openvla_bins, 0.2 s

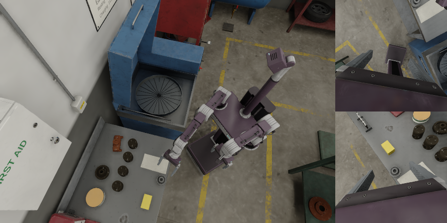R -14 404 1355, -39 78 50, -78 -56 28, 109. L 321 298 1210, -3 45 89, -51 -77 38, 110. Camera 2526, 3 -46 -89

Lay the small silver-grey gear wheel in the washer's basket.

128 134 141 128 128 128 252 128 135 141 128 128 128 255
